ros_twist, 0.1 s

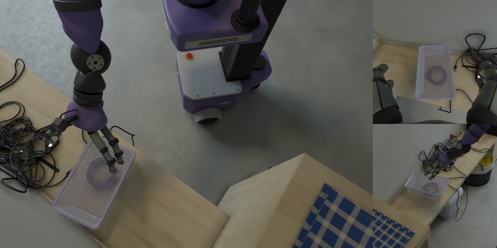R 444 483 218, 37 58 -73, 84 -54 0, 126, tips 18 -94 133, 18 94 134, -18 93 134, -18 -94 134. Camera 214 653 787, -7 -34 -94, -99 17 1

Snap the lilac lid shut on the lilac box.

twist: {linear: {x: -0.010, y: 0.005, z: 0.001}, angular: {x: 0.00, y: 0.00, z: 0.00}}
gripper: {position: 0.126}
thumb: {thumb_x: 0.000, thumb_y: 0.000, thumb_z: 0.000}
index: {index_x: 0.000, index_y: 0.000, index_z: 0.000}
middle: {middle_x: 0.000, middle_y: 0.000, middle_z: 0.000}
ring: {ring_x: 0.000, ring_y: 0.000, ring_z: 0.000}
